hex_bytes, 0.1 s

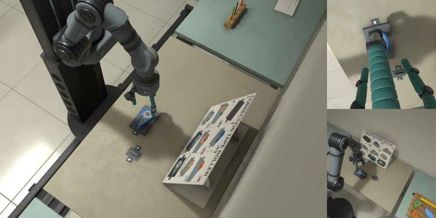R -38 1181 671, 1 100 0, 100 -1 -5, 90. Camera 1308, 2 88 48, 100 -3 0

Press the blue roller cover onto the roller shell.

done
